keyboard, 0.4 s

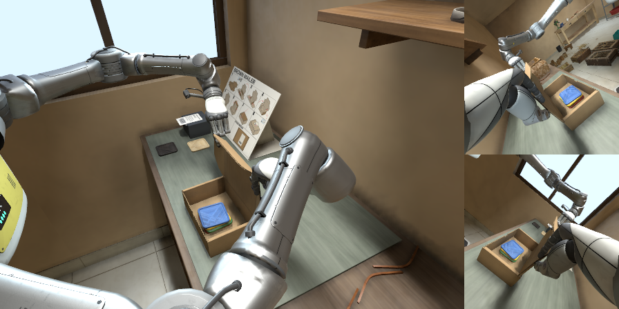R 44 481 499, -17 95 25, -55 -31 78, 1, tips 17 39 133, 18 63 134, 7 48 72, -11 44 64. L -77 481 762, 7 95 -30, -24 31 92, 9, tips 15 -32 135, 17 -68 136, 7 -47 81, -11 -43 72. Base. Camera 690, -3 58 82, 100 6 0

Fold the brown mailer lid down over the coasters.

R> a13 s1 e14 z3 thumb 0 -5 1 index -1 5 1 middle 0 0 3 ring 0 0 3 L> a10 s10 q14 x2 thumb 0 0 -1
